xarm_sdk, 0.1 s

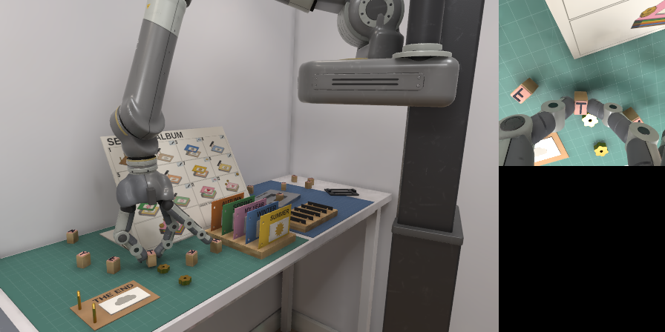R 421 308 842, -3 -4 -100, -55 -84 5, 13, tips 0 -21 175, 30 119 162, 0 15 177, -30 119 162. Base. Camera -97 837 1176, 46 -87 -20, -88 -47 1
arm.set_servo_cartesian([420.7, 308.0, 841.8, 177.1, 0.0, -33.1])
arm.set_gripper_position(70)
arm.move_thumb(0.0, -20.5, 175.4)
arm.move_index(30.3, 118.8, 162.3)
arm.move_middle(0.0, 15.4, 177.3)
arm.move_ring(-30.3, 118.8, 162.3)
base.move(0.0, 0.0, 0.0)

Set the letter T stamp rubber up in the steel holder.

arm.set_servo_cartesian([421.8, 302.8, 865.6, 176.6, -0.2, -32.6])
arm.set_gripper_position(3)
arm.move_thumb(0.0, -11.1, 172.1)
arm.move_index(30.3, 109.8, 168.3)
arm.move_middle(0.0, -0.4, 171.2)
arm.move_ring(-30.3, 109.8, 168.3)
